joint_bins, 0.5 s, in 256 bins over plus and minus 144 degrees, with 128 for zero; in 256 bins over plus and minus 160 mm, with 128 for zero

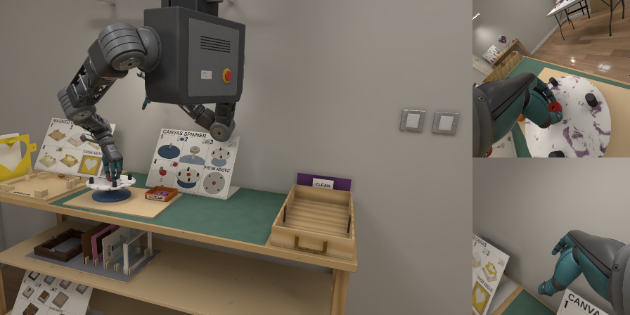R joints 13 21 -22 131 -23 -100 79, 522 -249 388, 52 5 -85, 50 -83 25, 49, tips 15 3 125, 14 90 125, 6 44 74, -10 40 66. L joints 58 2 -88 48 89 -97 -140, 440 18 95, 0 -1 -100, 99 -13 1, 21, tips 23 -28 124, 23 -67 125, 5 -62 124, -10 -41 59. Torso joints 606. Base. Camera -767 862 533, 55 -81 -23, -82 -57 5

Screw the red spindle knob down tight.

128 128 128 128 128 128 128 130 128 128 128 128 128 128 128 128 128 128 128 128 131 124 119 130 121 124 108 22 124 134 130 129 127 129 128 125 130 128 127 126 128 128 128 128
